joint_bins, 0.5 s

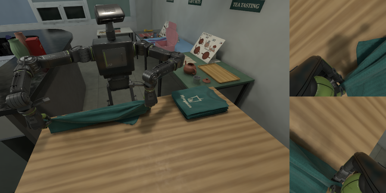R joints 102 67 -112 79 98 -85 12, 420 -450 907, -67 1 -75, 75 0 -67, 0, tips 16 31 124, 21 46 124, 5 46 125, -13 47 122, -28 49 109. L joints 86 38 -87 98 87 -92 59, 434 142 915, -61 1 -79, -79 1 61, 1, tips 15 -35 125, 22 -51 126, 2 -50 126, -12 -47 121, -28 -49 109. Torso joints 390. Base. Camera 1055 -17 1488, -76 18 -63, 26 97 -3

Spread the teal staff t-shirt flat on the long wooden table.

115 108 131 97 133 134 117 0 128 128 128 128 128 128 128 128 128 128 128 128 128 128 128 123 118 126 104 123 134 113 0 128 128 128 128 128 128 128 128 128 128 128 128 128 128 128 128 128 128 128
